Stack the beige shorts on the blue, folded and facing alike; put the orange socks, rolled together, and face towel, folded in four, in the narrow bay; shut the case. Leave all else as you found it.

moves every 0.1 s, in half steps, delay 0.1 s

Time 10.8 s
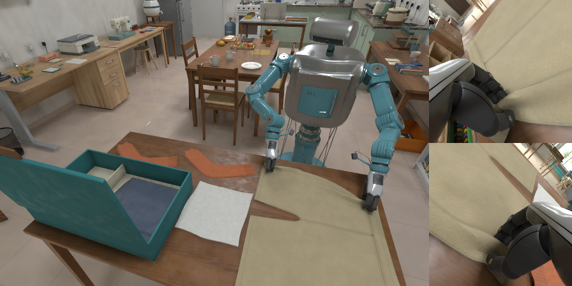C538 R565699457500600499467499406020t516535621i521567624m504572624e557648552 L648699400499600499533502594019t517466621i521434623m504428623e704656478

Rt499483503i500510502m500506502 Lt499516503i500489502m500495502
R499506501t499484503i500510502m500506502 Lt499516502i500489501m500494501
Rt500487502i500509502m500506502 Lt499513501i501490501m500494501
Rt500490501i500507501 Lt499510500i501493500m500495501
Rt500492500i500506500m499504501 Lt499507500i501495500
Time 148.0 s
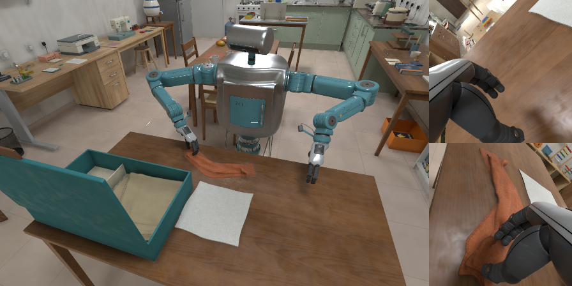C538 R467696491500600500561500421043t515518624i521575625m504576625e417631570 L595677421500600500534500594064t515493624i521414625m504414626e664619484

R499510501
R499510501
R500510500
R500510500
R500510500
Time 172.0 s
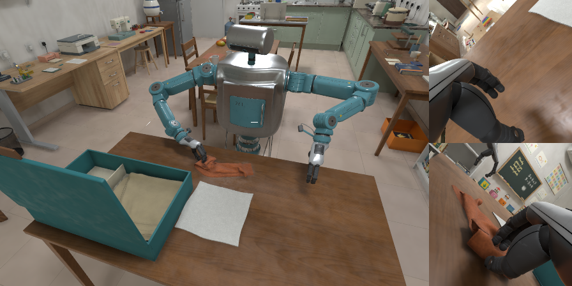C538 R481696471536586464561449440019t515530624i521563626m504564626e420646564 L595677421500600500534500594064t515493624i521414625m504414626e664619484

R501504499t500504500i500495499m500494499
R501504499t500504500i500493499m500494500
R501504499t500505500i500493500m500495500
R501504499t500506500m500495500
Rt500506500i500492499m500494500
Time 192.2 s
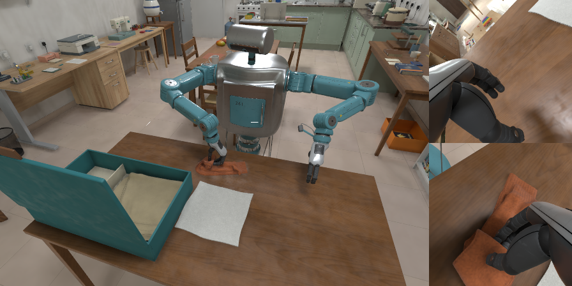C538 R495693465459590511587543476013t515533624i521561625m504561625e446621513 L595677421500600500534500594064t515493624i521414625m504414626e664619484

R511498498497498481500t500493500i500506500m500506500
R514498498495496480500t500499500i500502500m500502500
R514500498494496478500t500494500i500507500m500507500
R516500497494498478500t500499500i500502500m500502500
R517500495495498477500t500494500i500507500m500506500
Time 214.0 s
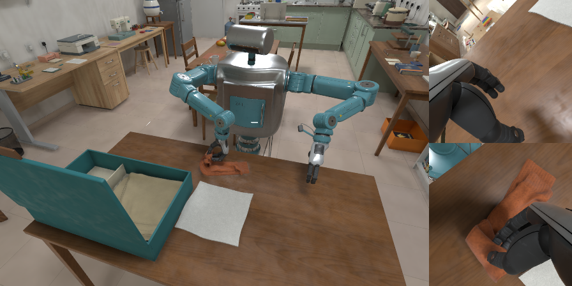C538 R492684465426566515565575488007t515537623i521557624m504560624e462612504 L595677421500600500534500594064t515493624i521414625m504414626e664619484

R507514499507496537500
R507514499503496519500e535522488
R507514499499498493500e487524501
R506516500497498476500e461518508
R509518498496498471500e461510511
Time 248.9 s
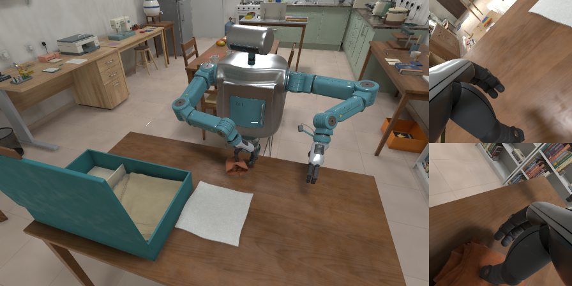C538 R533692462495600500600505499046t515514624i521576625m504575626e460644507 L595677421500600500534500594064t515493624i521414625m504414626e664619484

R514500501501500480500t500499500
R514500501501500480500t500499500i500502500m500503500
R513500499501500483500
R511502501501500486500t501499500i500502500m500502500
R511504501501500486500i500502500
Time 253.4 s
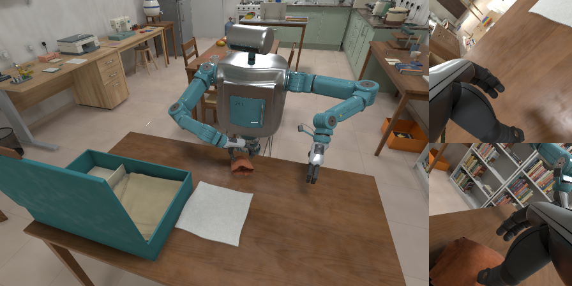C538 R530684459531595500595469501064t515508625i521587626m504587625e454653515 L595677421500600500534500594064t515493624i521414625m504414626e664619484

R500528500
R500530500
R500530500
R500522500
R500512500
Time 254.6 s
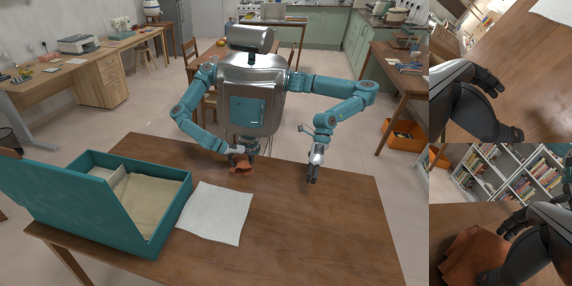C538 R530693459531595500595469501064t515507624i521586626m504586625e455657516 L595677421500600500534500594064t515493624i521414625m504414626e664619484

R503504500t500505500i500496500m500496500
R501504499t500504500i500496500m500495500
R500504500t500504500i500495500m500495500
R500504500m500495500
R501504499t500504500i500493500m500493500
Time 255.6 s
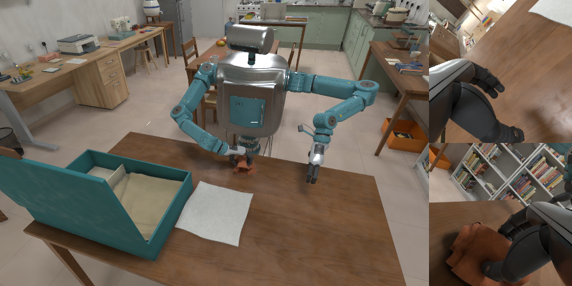C538 R530694459531595501595469501035t515522624i521572626m504572625e456657515 L595677421500600500534500594064t515493624i521414625m504414626e664619484

Rt500504500i500493500m500495500
Rt500507500i500493500m500494500
R501504501t500505500i500493500m500494500
Rt500506500m500494500
Rt500506499i500496499
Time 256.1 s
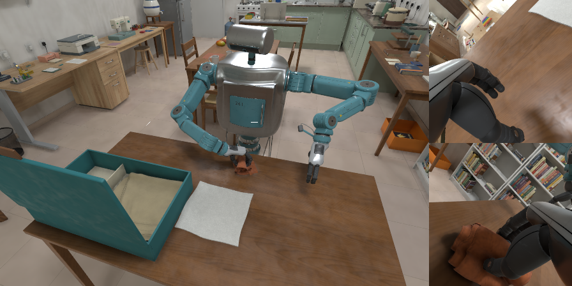C538 R531695459531595501595469501024t515526625i521564626m504565626e456658515 L595677421500600500534500594064t515493624i521414625m504414626e664619484

Rt500505499i500494498m500498499
Rt501512497i500489497m500496498
Rt502517495i499486496m500494497
Rt502520494i499486495m500493497
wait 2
Ri499488496
hold
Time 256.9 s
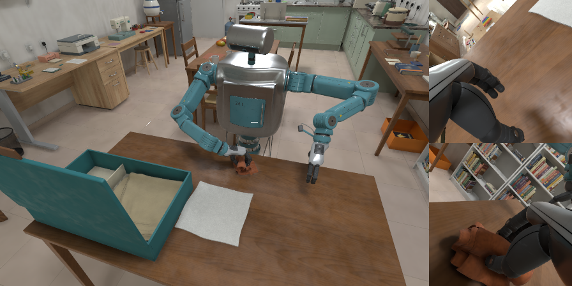C538 R531695459531595501595469501014t515531624i521559625m504560624e456658516 L595677421500600500534500594064t515493624i521414625m504414626e664619484

hold
Ri499487495
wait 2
R501488499499502511500
R501476499498502521500
R503470500499500525500
R503474500499500525500
R504478499499500525500
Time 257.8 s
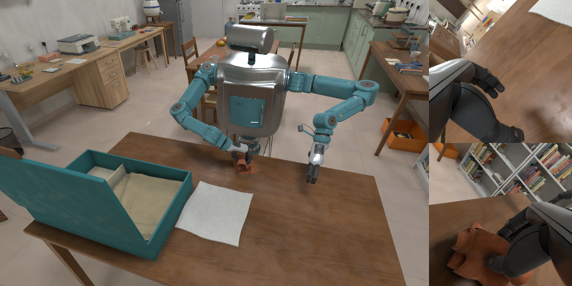C538 R530690459517599500599483501013t515531624i521558625m504560624e456652513 L595677421500600500534500594064t515493624i521414625m504414626e664619484

R504482499499500525500
R506488500500500530500m501495499
R506490500500500533500e524454473
R506494500498500534500e530452473
R507494499498500534500t502519494
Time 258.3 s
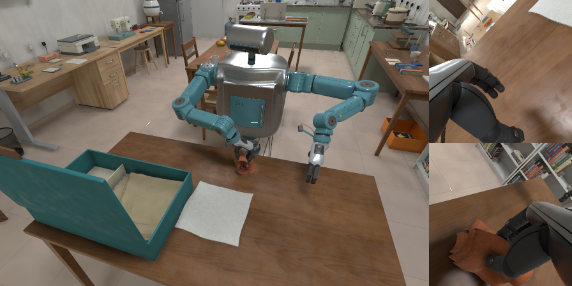C538 R531687459491600500600509500013t515531624i521558625m504559625e460642506 L595677421500600500534500594064t515493624i521414625m504414626e664619484

R508494500500500535500i499488496
R510498502500500535500
R508498500500500535500
R508498500500500535500i499487495m500495498
R510500499498500534500
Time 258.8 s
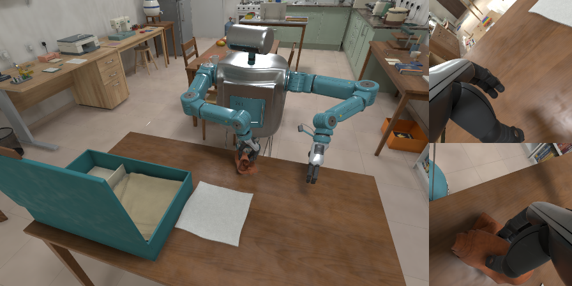C538 R531686459460592500592540500012t514531624i521557625m505559625e472632500 L595677421500600500534500594064t515493624i521414625m504414626e664619484

R511502501498500534500
R511504501500500533500
R511504501498500531500
R511508501499500528500
R511512501500500530500e562510500
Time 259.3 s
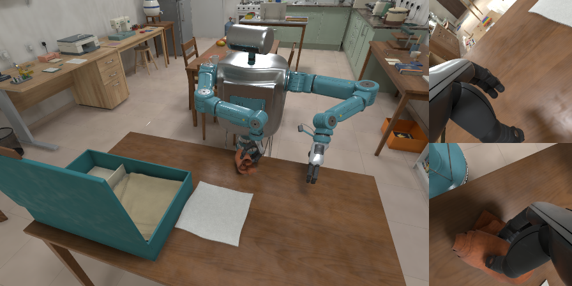C538 R533686459436576499576564500012t514530624i520557625m504558624e487628497 L595677421500600500534500594064t515493624i521414625m504414626e664619484

R514514501500500530500e568516503
R517514501499500525500e565518506
R516512499499500511500e538518506
R514514501499500496500e508520503
R513518499499498487500
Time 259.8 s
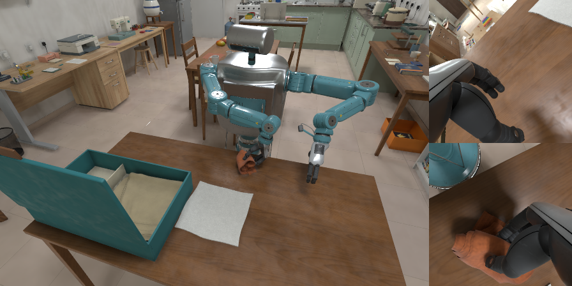C538 R536689459423564500564577500012t514530624i520557625m504558624e502631498 L595677421500600500534500594064t515493624i521414625m504414626e664619484

R514518501499498487500
R511512501500500492500
hold
hold
hold
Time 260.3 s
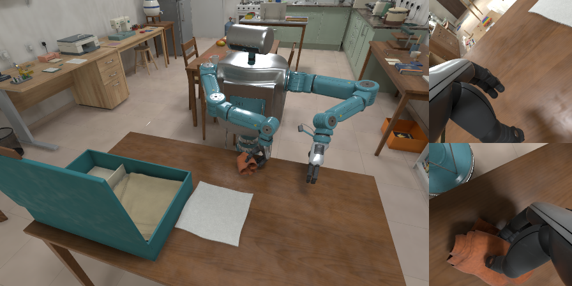C538 R539692459428570500570572500012t514530624i520557625m504558624e501634498 L595677421500600500534500594064t515493624i521414625m504414626e664619484

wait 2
R497480500500502500500
R494460500500504500500
R494450500499506499500
R493450501500506497500
R490452501501506499500
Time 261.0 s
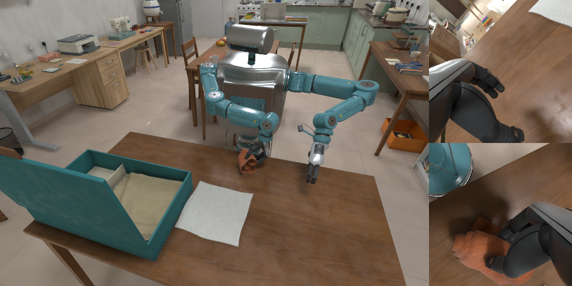C538 R538686459429570501570571498012t514530624i520557625m504558624e499631498 L595677421500600500534500594064t515493624i521414625m504414626e664619484

R489454499500506500500e486464496
R487454498499512499500e486458496
R483454496499520496500e480462499
R479454498500522494500e476464500
R476456495500522494500e474462502
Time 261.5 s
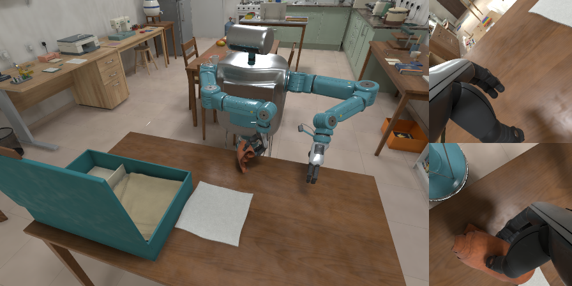C538 R535673459431572507571569491012t514530624i520557625m504558624e494622497 L595677421500600500534500594064t515493624i521414625m504414626e664619484

R474456492499524496500e471468504
R471456491499524496500e470476506
R468458494499522496500e471474504
R466460493499522496500e467472508
R465462491499522496500e470466508
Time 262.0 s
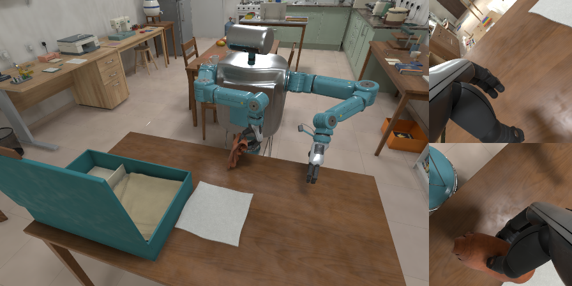C538 R528662458438575520571566475012t512531624i520556625m504558624e487614498 L595677421500600500534500594064t515493624i521414625m504414626e664619484

R465464491499522496500e471468510
R462464491499522496500e467480511
R461468492497524494500t505519494e469484507
R459472491497526494500e467486508
R458472489496528496500e467488508
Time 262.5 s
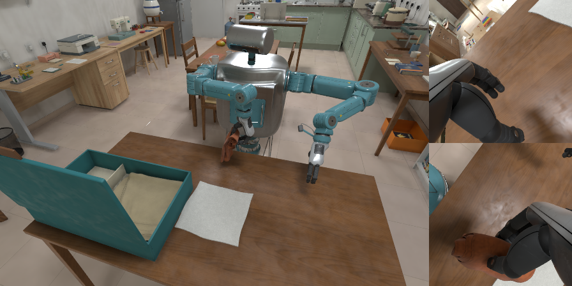C538 R519653457446579531568562460012t512531624i520556625m504558624e479608500 L595677421500600500534500594064t515493624i521414625m504414626e664619484

R455472489496528498500e468490510
R452472489496528498500e468486513
R450472489494528497500
R447474489496528496500
R444478486497528497500
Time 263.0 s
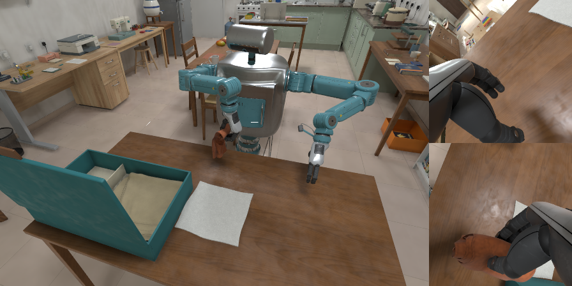C538 R507645454458582540557558442012t511531624i520556625m504559625e470604503 L595677421500600500534500594064t515493624i521414625m504414626e664619484

R443478484496530498500
R443478487494530497500
R443480487494528497500
R441482486494528497500
R443484484494528497500
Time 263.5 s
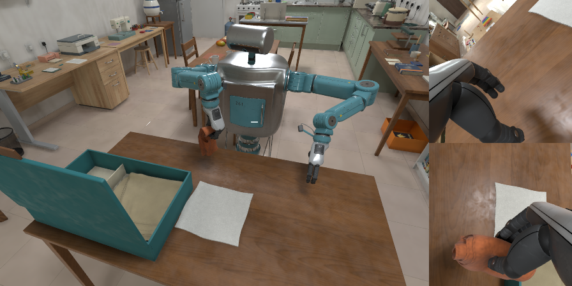C538 R493640451472584546542554426011t511531624i520556625m504559625e462603507 L595677421500600500534500594064t515493624i521414625m504414626e664619484

R447486486496528496500
R447490486496528498500
R447492486496528498500
R448494485494526500500
R451494485496524501500
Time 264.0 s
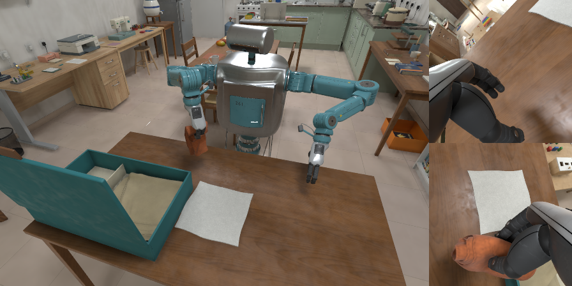C538 R479637448487587548523549416011t510531624i520556625m504559625e457602510 L595677421500600500534500594064t515493624i521414625m504414626e664619484

R450494486496524501500
R451494485496524501500e495492507
R451496485496524501500e498492504
R451496485496524501500e500496503
R451494485496526501500
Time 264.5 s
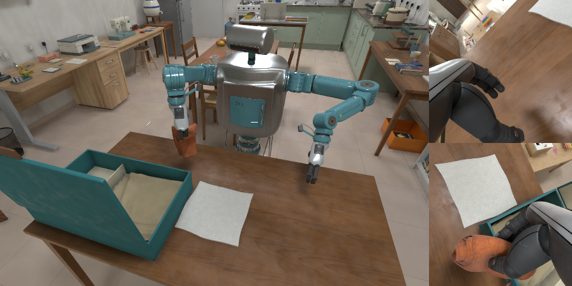C538 R466636444497589546504546411011t510532624i520556625m505559625e455601511 L595677421500600500534500594064t515493624i521414625m504414626e664619484

R453496484496526501500
R454498482494524500500
R451498482494524500500
R451496482496524501500
R455498484496524501500
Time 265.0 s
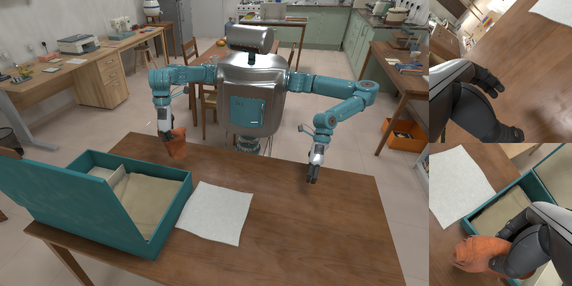C538 R454635440508590542484543411011t510532624i520556625m505559625e458601509 L595677421500600500534500594064t515493624i521414625m504414626e664619484

R471500489496516501500e555502477
R486500496499508501500e538500485
hold
hold
hold
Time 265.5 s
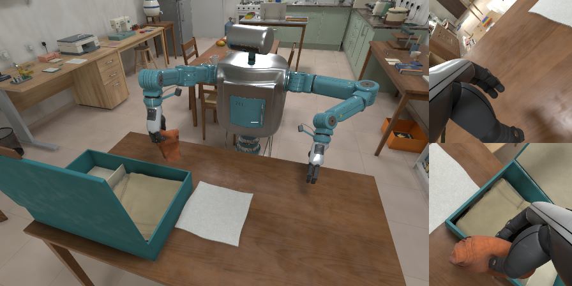C538 R448634437512591539473541413011t509532624i520556625m505559625e467601505 L595677421500600500534500594064t515493624i521414625m504414626e664619484

hold
hold
hold
hold
hold
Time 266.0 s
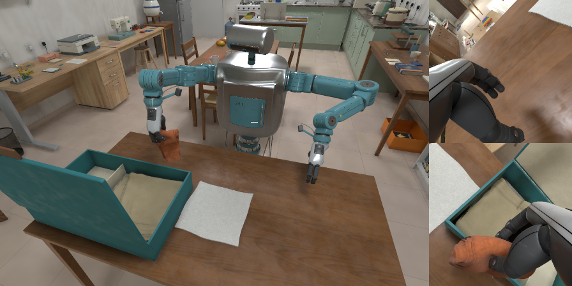C538 R448634437512591539473541413011t509532624i520556625m505559625e467601505 L595677421500600500534500594064t515493624i521414625m504414626e664619484

hold
hold
hold
hold
hold
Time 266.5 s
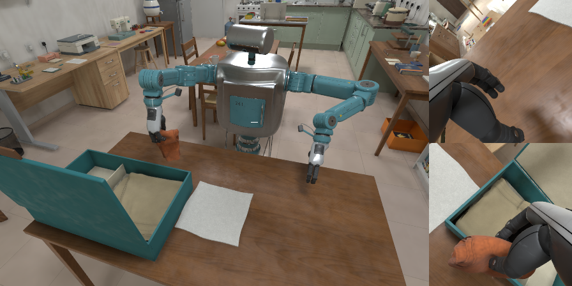C538 R448634437512591539473541413011t509532624i520556625m505559625e467601505 L595677421500600500534500594064t515493624i521414625m504414626e664619484

hold
hold
hold
hold
hold
hold
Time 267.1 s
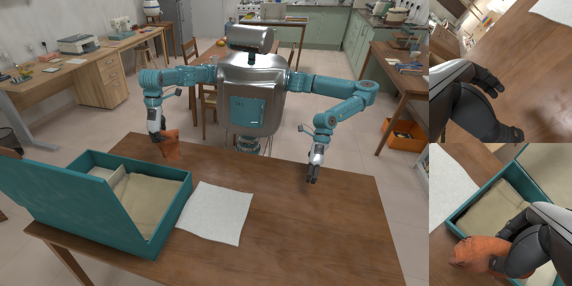C538 R448634437512591539473541413011t509532624i520556625m505559625e467601505 L595677421500600500534500594064t515493624i521414625m504414626e664619484

hold
hold
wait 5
B501498500
B504493500
B508484500
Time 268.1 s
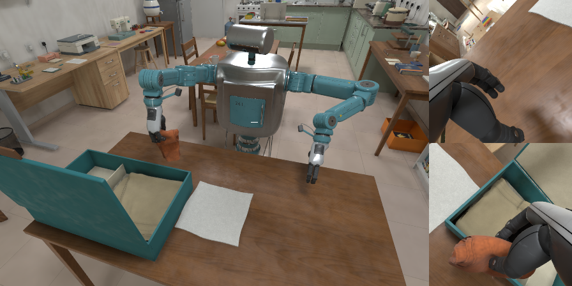C538 R448634437512591539473541413011t509532624i520556625m505559625e467601505 L595677421500600500534500594064t515493624i521414625m504414626e664619484

B513474500
B517465500
B521458500
B524453500
B527448500
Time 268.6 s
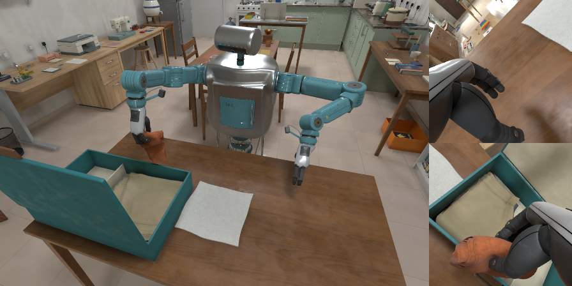C538 R431634435512591539473541413011t509532624i520556625m505559625e450601503 L578677419500600500534500594064t515493624i521414625m504414626e647619482

B528444500
B529441500
B530441500
B530441500
B528443500
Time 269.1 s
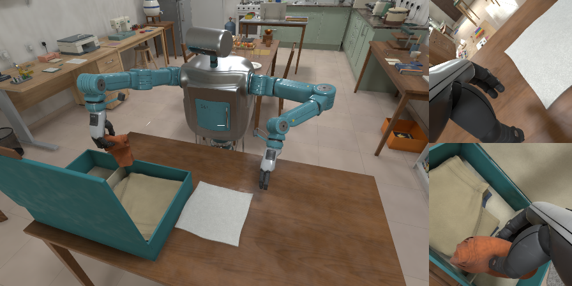C538 R396634431512591539473541413011t509532624i520556625m505559625e416601499 L543677415500600500534500594064t515493624i521414625m504414626e612619478

B527447500
B524452500
R503500500500500500500 B521458500
R503500500 B518465500
B514472500
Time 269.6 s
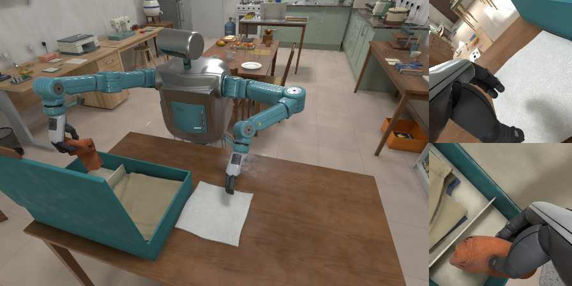C538 R364635427512591539473541413011t509532624i520556625m505559625e384601495 L511677411500600500534500594064t515493624i521414625m504414626e581619474

B510481500
B505490500
hold
hold
hold
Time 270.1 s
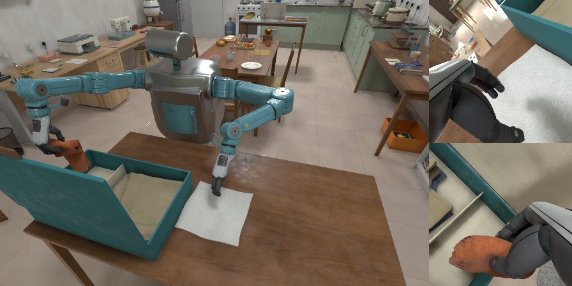C538 R354635426512591539473541413011t509532624i520556625m505559625e373601494 L501677409500600500534500594064t515493624i521414625m504414626e571619472

hold
hold
hold
hold
hold
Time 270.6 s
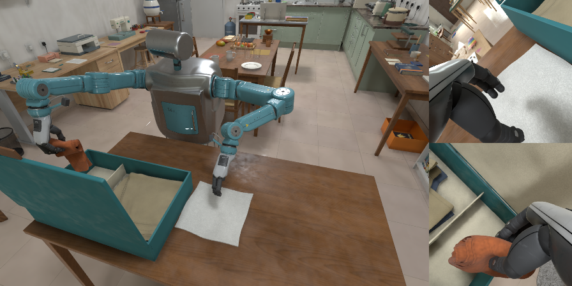C538 R355635426512591539473541413011t509532624i520556625m505559625e374601494 L502677409500600500534500594064t515493624i521414625m504414626e571619472

hold
hold
hold
hold
R497518494496502501500
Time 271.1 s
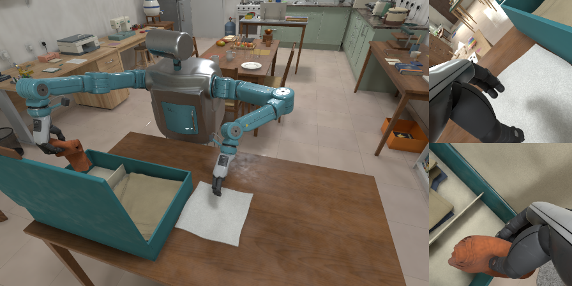C538 R355635426512591539473541413011t509532624i520556625m505559625e374601494 L502677409500600500534500594064t515493624i521414625m504414626e571619472

R493534490494502503500
R492544491493502501500
R495542491491504502500
R497542494491504502500
R496540496491504502500
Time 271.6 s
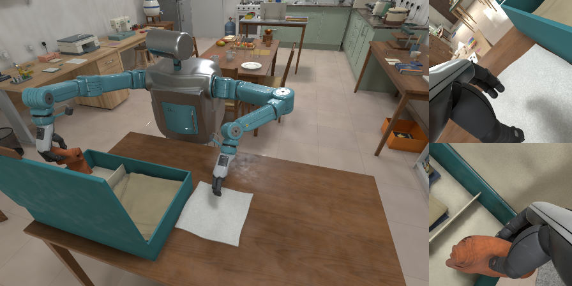C538 R353644423511594534470535411011t509532623i520556625m505559625e361606498 L502677409500600500534500594064t515493624i521414625m504414626e571619472

R497540497491502502500
R499538499491502502500
R500538500493502501500
R500540503493502501500
R501540504
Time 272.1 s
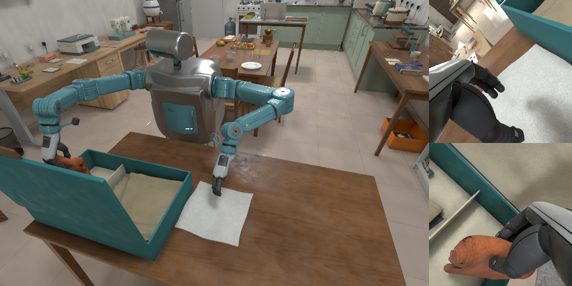C538 R353654423509596527468528410011t509532623i520556625m505559625e352612503 L502677409500600500534500594064t515493624i521414625m504414626e571619472

R501538504496500501500e481514515
R501534504496500501500e482508516
R504528507496500501500e482510513
R504522510
R504520513
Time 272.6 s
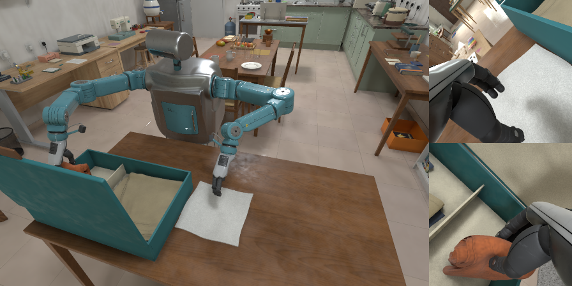C538 R353663424508597523467525409011t509532623i520556625m505559625e347616507 L502677409500600500534500594064t515493624i521414625m504414626e571619472

R505516517
R508514520
R507512523501500499500
R509512524
R509512524
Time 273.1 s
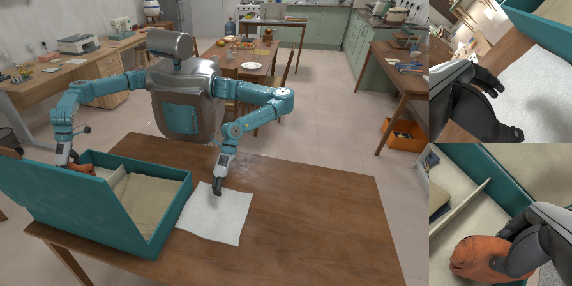C538 R355667429509597524468525409011t509532623i520556625m505559625e343618511 L502677409500600500534500594064t515493624i521414625m504414626e571619472

R507512523501500499500
R506514522504500499500
R508514520506500497500
R508514520506500497500
R508514520506500497500
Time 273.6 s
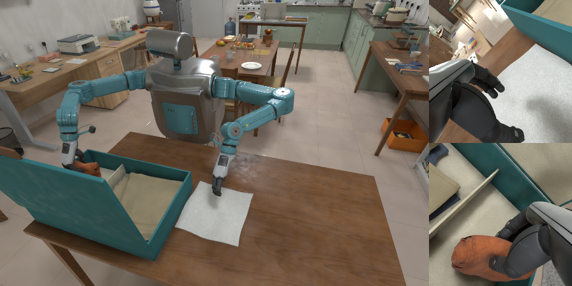C538 R357670435510596526468528409011t509532623i520556625m505559625e340620514 L502677409500600500534500594064t515493624i521414625m504414626e571619472

R506514519507500499500
R506514519507500499500
R506514519506502497500
R506514519504502499500
R504508513503500500500
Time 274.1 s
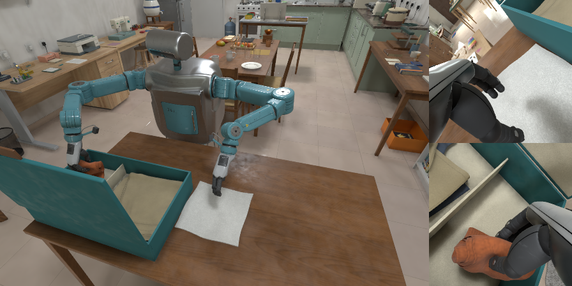C538 R359674440512594531468533411011t509532623i520556625m505559625e338621516 L502677409500600500534500594064t515493624i521414625m504414626e571619472

hold
R500500500
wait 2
R504508507506500497500
R506514513510500496500
R505518514510500496500
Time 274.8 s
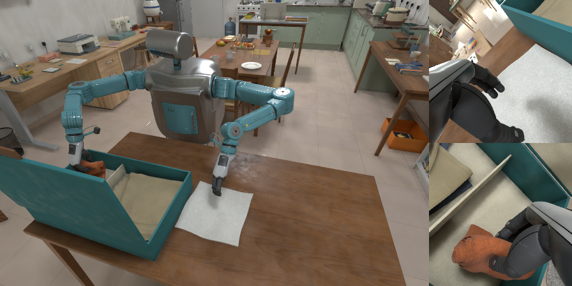C538 R360675442512593534469536412011t509532623i520556625m505559625e338622517 L502677409500600500534500594064t515493624i521414625m504414626e571619472

R505516514510500496500
R504516513513500496500e506500492
R504516510513500496500e508498490
R504516507510500496500
R503516506510500496500
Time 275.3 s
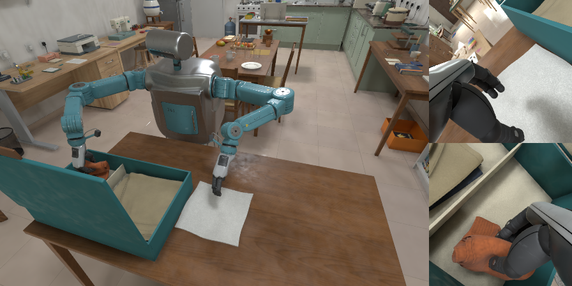C538 R361680446515589543471546416011t510532623i520556625m505559625e339623515 L502677409500600500534500594064t515493624i521414625m504414626e571619472

R501514504513500496500
R501514501513502496500
R500514500513502496500
R500514500513500496500
R500512500513500496500
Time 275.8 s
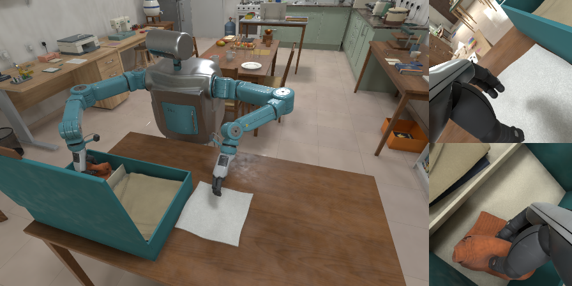C538 R362683447519583552472555422011t510532624i520556625m505559625e342625512 L502677409500600500534500594064t515493624i521414625m504414626e571619472

R500512500513500496500
R500512500513500496500
R499512499512500495500
R499512499510500496500
R499510496509500498500
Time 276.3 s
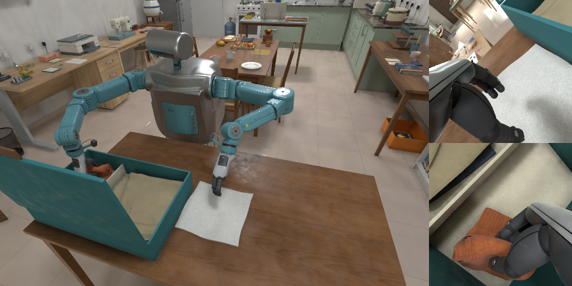C538 R362686447522576561475565428011t510532624i520556625m505559625e346627507 L502677409500600500534500594064t515493624i521414625m504414626e571619472

R497510494507500499500
R498510491507500499500
R498510489509500498500
R498508489509500498500
hold
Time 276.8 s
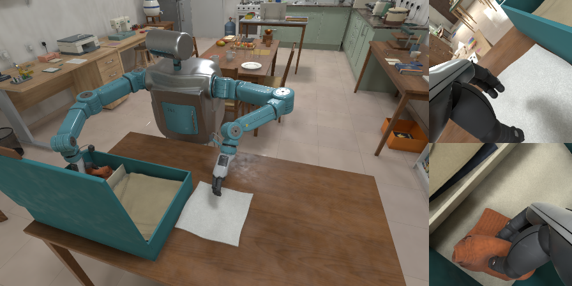C538 R361689446524571567476571433011t510532624i520556625m505559625e353629502 L502677409500600500534500594064t515493624i521414625m504414626e571619472

R499502499
hold
hold
hold
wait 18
R497498500490500504500
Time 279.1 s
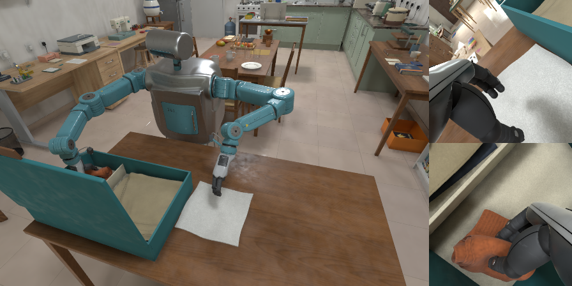C538 R361689445524569568477572435011t510532624i520556625m505559625e355630500 L502677409500600500534500594064t515493624i521414625m504414626e571619472

R496496501480500508500
R494494503474500507500t506515496i500492497m500496499
R494496500474500507500t505506499i501501499m500501500
R494496497476500509500t505500500i501506500m500504500
R496496496476500509500t505500500i500506500e469488534
